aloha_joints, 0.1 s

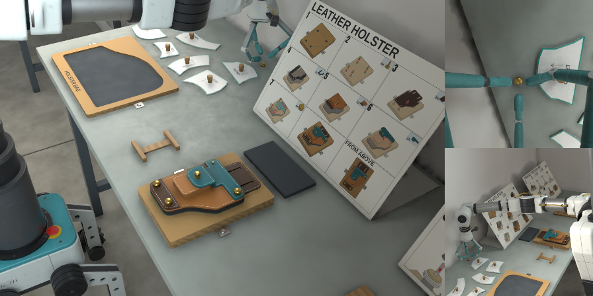R joints 88 10 -82 37 -103 82 68, 763 -45 9, 7 0 -100, -76 64 -6, 25, tips 0 -19 167, 16 9 167, -16 10 167. Torso joints 249. Base. Camera 91 -1044 704, 36 67 -64, 88 -47 0
[1.532, 0.169, -1.430, 0.652, -1.802, 1.438, 1.182, 0.14, 0.000, -0.019, 0.167, 0.016, 0.009, 0.167, -0.016, 0.010, 0.167, 0.249, 0.000, 0.000, 0.000]

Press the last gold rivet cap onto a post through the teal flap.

[1.513, 0.151, -1.434, 0.619, -1.808, 1.414, 1.170, 0.14, 0.000, -0.019, 0.167, 0.016, 0.010, 0.167, -0.016, 0.009, 0.168, 0.248, 0.000, 0.000, 0.000]
